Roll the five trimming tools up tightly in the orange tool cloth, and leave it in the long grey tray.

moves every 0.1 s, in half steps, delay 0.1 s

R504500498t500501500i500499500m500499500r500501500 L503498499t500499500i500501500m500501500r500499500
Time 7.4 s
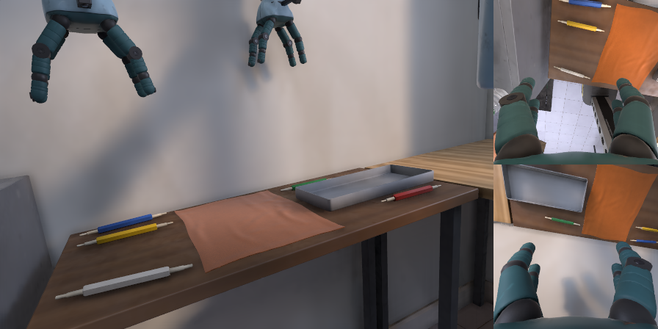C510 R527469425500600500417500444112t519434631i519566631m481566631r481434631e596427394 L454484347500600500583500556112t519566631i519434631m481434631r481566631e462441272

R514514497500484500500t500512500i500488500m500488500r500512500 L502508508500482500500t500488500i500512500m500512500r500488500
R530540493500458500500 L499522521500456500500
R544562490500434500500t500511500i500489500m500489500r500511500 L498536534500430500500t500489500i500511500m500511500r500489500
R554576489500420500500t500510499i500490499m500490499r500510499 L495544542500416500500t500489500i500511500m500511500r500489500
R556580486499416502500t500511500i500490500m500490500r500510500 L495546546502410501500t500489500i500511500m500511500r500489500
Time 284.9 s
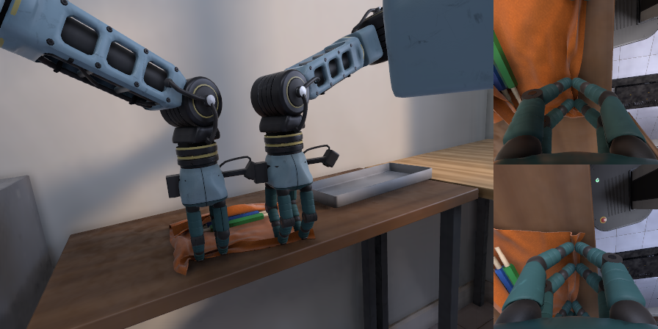C510 R518548356500600500526500403000t519490632i519506632m481507632r481492632e578467396 L485548348500600500526500403000t519501631i519487631m481491632r481505632e446457293

R519486478500490500500e501482503 L523488467500490500500
R521488475500490500500e498490499 L524490465500490500500
R521490475500488500500e500494500 L524490465498490499500
R521492475500488500500 L525492463498490499500
R522492476500488500500 L525492463498490499500
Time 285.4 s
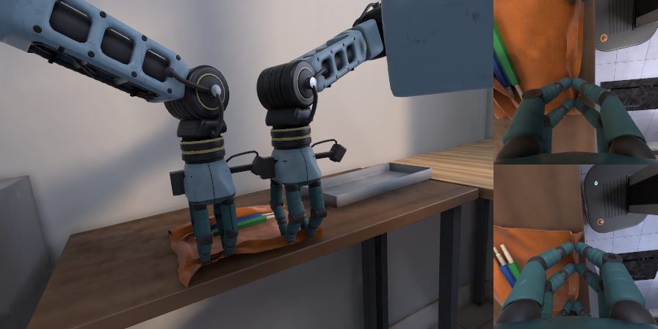C510 R521545352500600500531500405000t519491631i519506632m481507632r481492632e578465396 L489545342500600501532501405000t519501631i519487631m481491631r481505632e445456290

R521492478500490500500 L522492464500490500500
R516494484 L516494475500492500500
L510496485
hold
hold
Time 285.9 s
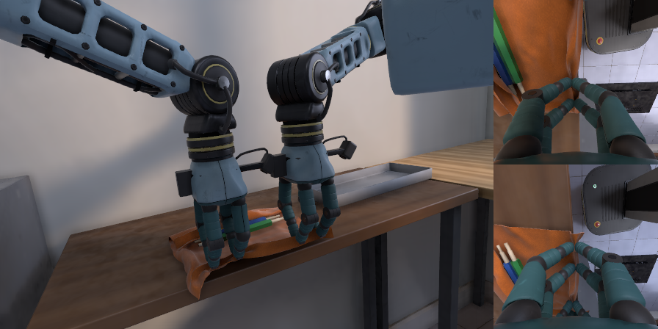C510 R524544349500600500537500407000t519491631i519506632m481507632r481492632e578464396 L492544336500600501537500407000t519501631i519487631m481491631r481505632e445457287

hold
hold
hold
hold
L502500496
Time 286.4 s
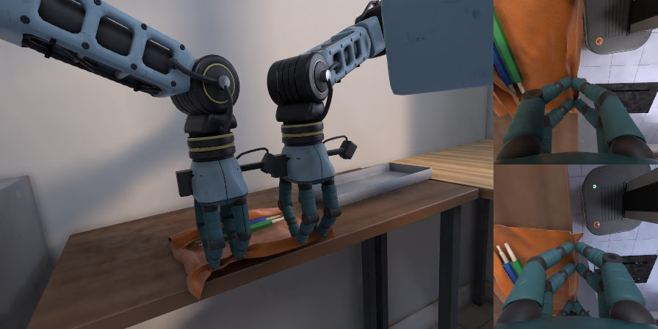C510 R524544348500600500537500407000t519491631i519506632m481507632r481492632e578464396 L493544336500600500537500407000t519501631i519487631m481491631r481505632e445457286

hold
hold
hold
hold
hold
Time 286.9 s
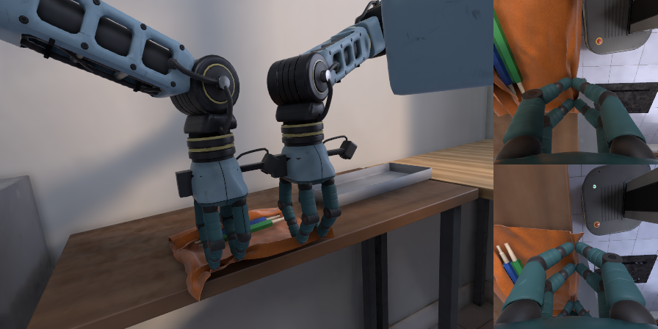C510 R524544348500600500537500407000t519491631i519506632m481507632r481492632e578464396 L493544336500600500537500407000t519501631i519487631m481491631r481505632e445457286

hold
hold
hold
R499476511 L498476512
R493454526 L493454526
R487436541498498499500 L486436542497500501500
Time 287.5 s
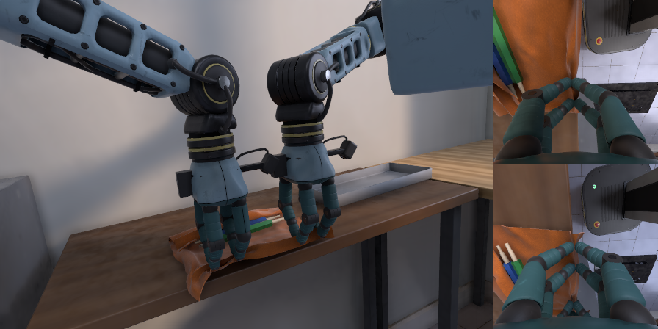C510 R524544349500600500537500407000t519491631i519506632m481507632r481492632e578464397 L493544336500600500537500407000t519501631i519487631m481491631r481505632e445457286

R481432551496498498500 L482432554496500500500
R477436563495500497500 L479438564494500499500
R474444572493500496500 L475444571493500496500
R473458579492500498500 L473456579493500496500
R471472582492500498500 L470470584493500496500
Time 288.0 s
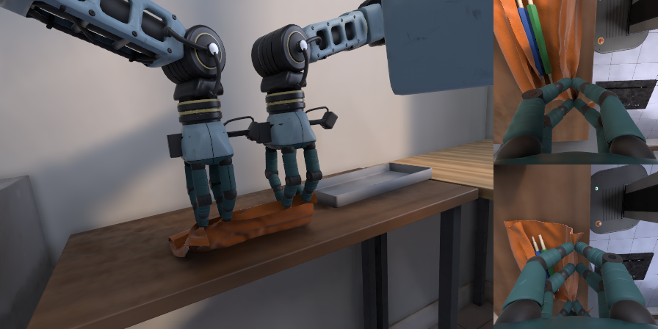C510 R520532359501600498537497407000t519491631i519506632m481507632r481492632e582459399 L488532346501600497537497407000t519501631i519487631m481491631r481505632e446452290

R470490584492500498500 L470488584492500498500
R471504582 L471506582494500499500
R472520576495500497500 L472520576494500499500e524508568
R476532569496500498500t500515493 L476532569
R479538559 L479538559498500499500
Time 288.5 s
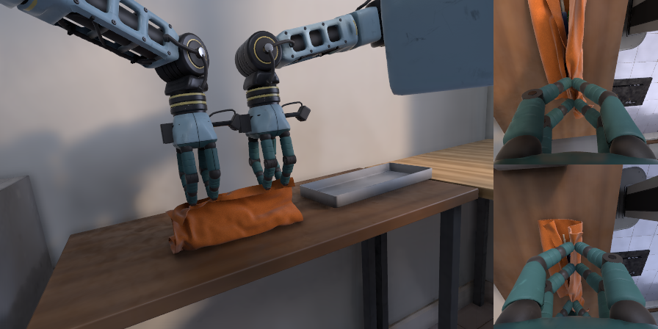C510 R513530375503600492537491407000t519491631i519506632m481507632r481492632e584460400 L482530362503600491537491408000t519501631i519487631m481491631r481505632e449451301

R484542550 L482542549
R486542542 L484542541
R488540539 L486540538
R488532534 L488532534
R489522533 L489522533
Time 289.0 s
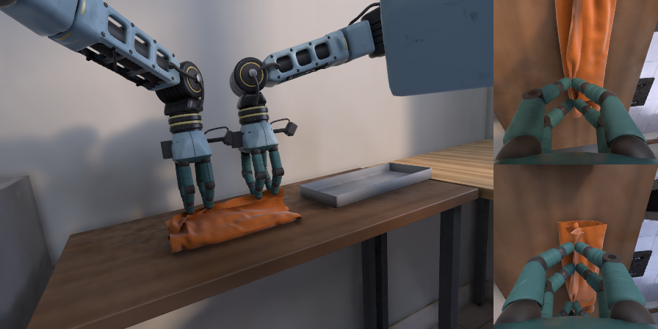C510 R509538385504599491537490408000t519491631i519506632m481507632r481492632e581465398 L478538373504599490537489408000t519501631i519487631m481491631r481505632e452455310

R490514531 L490512531504500502500
R491508529 L492508527
R492504527504500502500 L490504526
R493504526 L490504526504500502500
R493504526 L491504525
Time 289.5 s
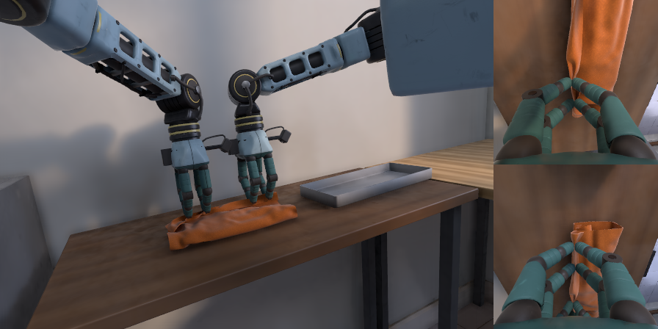C510 R507541391504600491537490408000t519491631i519506632m481507632r481492632e579467397 L476541379504600491537490408000t519501631i519487631m481491631r481505632e455458315

R493504526 L493504526
R493502526504500502500 L493502526504500502500
R493502526 L491502525
R492502523 L492502523
R493504521 L493502521504500502500
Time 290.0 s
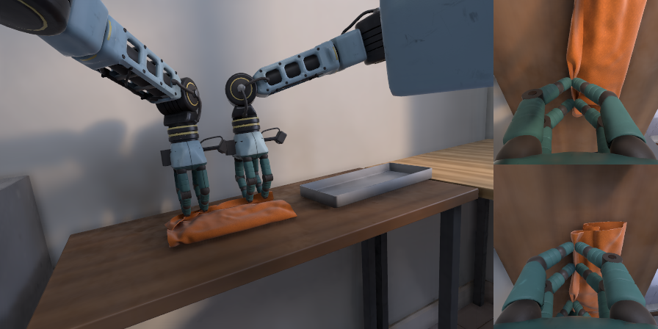C510 R505542396503600493537492407000t519491631i519506632m481507632r481492632e577468396 L473542384503600492537492408000t519501631i519487631m481491631r481505632e457460318

R496502516502500501500 L496502516
hold
L501500503
hold
hold
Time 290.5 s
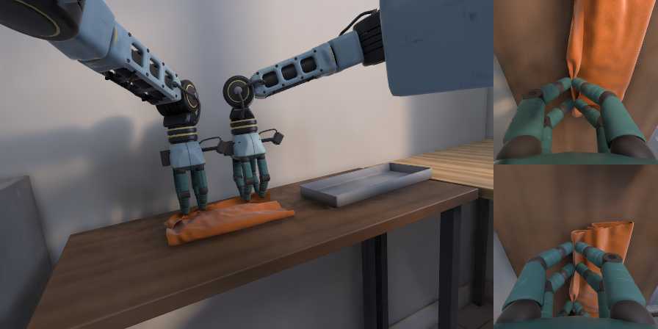C510 R503542399503600493537493407000t519491631i519506632m481507632r481492632e576468395 L472543387503600494537493407000t519501631i519487631m481491631r481505632e458460320

R509478484505500503500 L507478483505500503500
R513458468511500504500 L513456468510500503500
R521436450513500505500 L521436450511500504500
R527426435 L526426437510500503500
R530424425505500503500 L530424425e468450434
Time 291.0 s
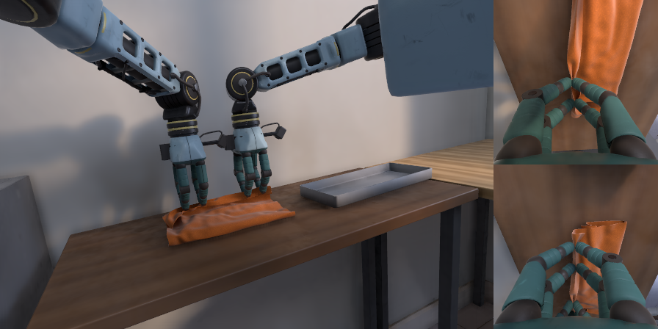C510 R505538396501600498537498407000t519491631i519506632m481507632r481492632e579465397 L473538384501600498537498407000t519501631i519487631m481491631r481505632e455457315

R534428418 L534426418
R538442409 L537440408
R541460400 L541460400
R543488396 L542488395
R541512397 L541512397
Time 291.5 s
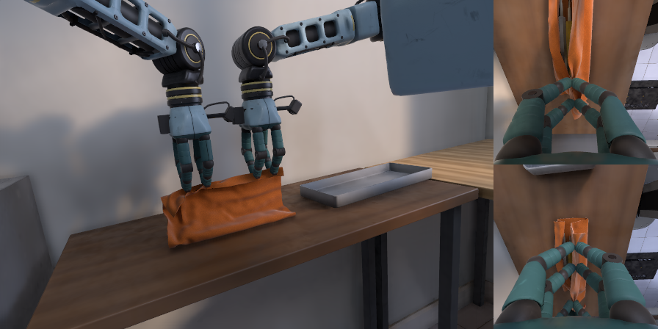C510 R511525381499600501537501407000t519491631i519506632m481507632r481492632e584456400 L480525368500600501537501407000t519501631i519488631m481491631r481505632e449449301

R538536405e488506493 L538536405
R535554415e484516491 L535552415e488516464
R530564428 L530564428
R526566439 L525566438
R520566452 L521566452
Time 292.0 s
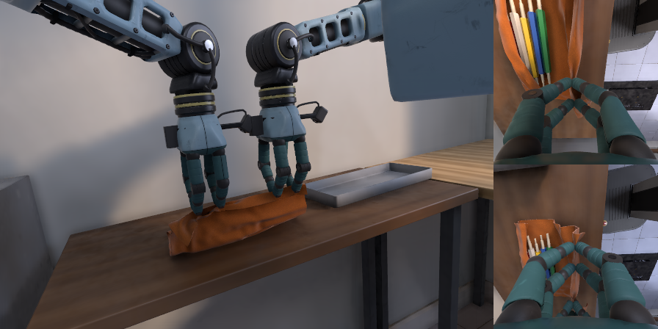C510 R518531363500600501537501407000t519491631i519506632m481507632r481492632e583457399 L487531350500600501537501407000t519501631i519488631m481491631r481505632e446451291

R516562463 L516562463
R513558473 L513556473
R512552479i500478488m500479488 L511552476t500489494r500480488
R509538484t500509495i500486492m500486492r500514492 L509538484t500496497i500513494m500514493r500488493
Rt500499498i500501497m500501497r500500497 Lt500509500i500501498m500501498r500503498
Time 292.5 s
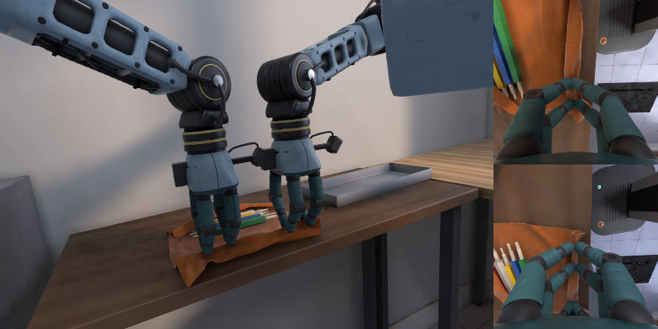C510 R521543356500600500537500407000t519491631i519506632m481507632r481492632e579464398 L490543344500600500537500407000t519500630i519489631m481491631r481505632e445456291

Rt500491500i500512499m500511499r500490499 Lt500516500i500493500m500491499r500513499
Rt500490501i500514500m500513500r500488500 Lt500517501i500491501m500489500r500514500
Rt500491501r500489501
Rt500496500i500506500m500506500r500495500
Rt500499500m500502500 Li500498500m500498500r500502500
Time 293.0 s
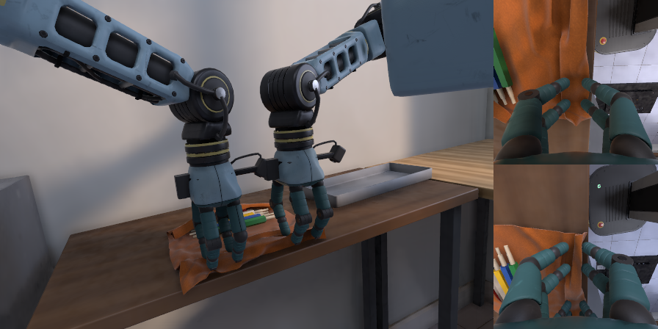C510 R521547354500600500537500407020t519482631i519517631m481518631r481482631e579465397 L490547342500600500537500407018t519517631i519483631m481483631r481517631e445457291

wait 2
Rm500499500
hold
R502494501 L503494499
R501468503 L501468503
R498442512t500505500i500496500m500495500r500504500 L498440512t500495500i500505500m500504500r500495500
R485434544 L485434544
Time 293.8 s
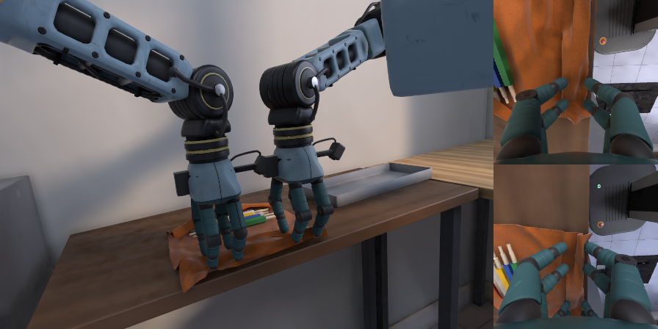C510 R521544355500600500537500407023t519481631i519519631m481519631r481481631e579465397 L490544342500600500537500407022t519519631i519481631m481481631r481519631e445457291

R471446582t500506500i500496500m500495500 L471446582t500495500i500505500m500504500r500495500e511472538
R457466616t500501500i500498500m500499500 L457466616t500498499i500503499r500497499e520480568
R450482637t500504498i500495498m500494498r500505498 L450480637t500493497i500510496m500510496r500490496
R449490643t500501500i500498500m500499500r500502500 L447490642t500498499i500503499m500503499r500497499
R448494645t500504499i500495499m500494498r500504499 L448492645t500495498i500508497m500508497r500492497
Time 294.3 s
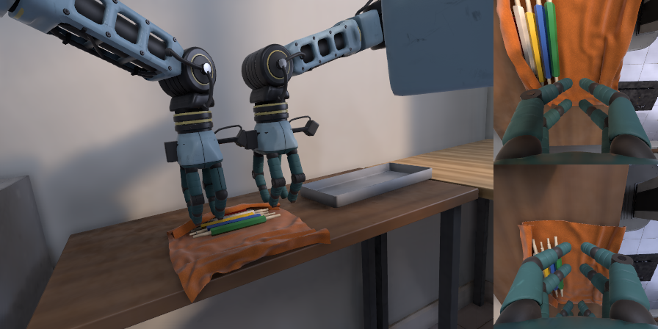C510 R514536372500600500537500407011t519487630i519514630m481512630r481486630e583460399 L483536360500600499537499407005t519511629i519490629m481489629r481510629e447452297

R448494645t500507498i500490497m500490496r500509497 L447494642t500493498i500511496m500510496r500489496
R450496637t500510496i500486494m500485494r500514494 L450494637i500510496r500490496
R466496600t500497501i500503502m500504502r500498502 L464496599t500505502i500493503m500494503r500507503
R480498557 L480498557
R495498522 Lt500505502
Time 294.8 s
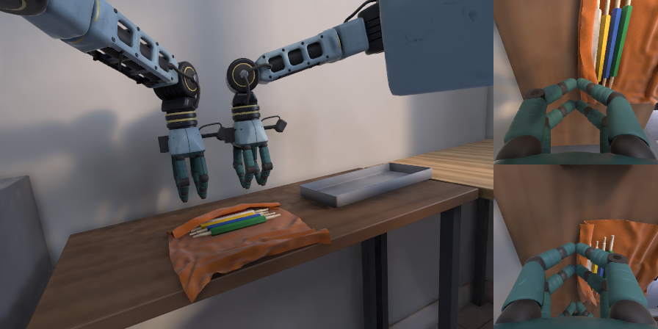C510 R504535398500600499537499407000t519491630i519508629m481507629r481491629e579463397 L473535385501600499537498407000t519509629i519493629m481491629r481508629e455455314

hold
Ri500501500
hold
Rm500501500
hold
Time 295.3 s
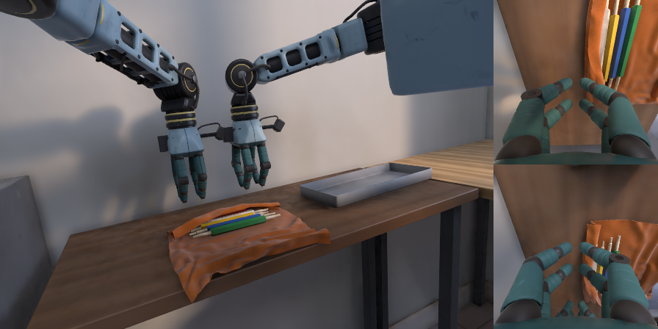C510 R504535399500600500537500407009t519487631i519513631m481512631r481488631e579463397 L472535387500600500537500407009t519513631i519487631m481487631r481513631e456456316

R504502497496500498500t500488500i500512500m500512500r500488500 L504502497498500499500t500512500i500488500m500488500r500512500
R506506494490500497500t500485500i500515500m500515500r500484500 L507506495492500498500t500515500i500485500m500485500r500515500
R509512491485500494500t500487500 L511512492487500495500
R510514490483500493500i500508500 L514514492482500495500i500492500
R512514491481500492500 L515514490481500494500
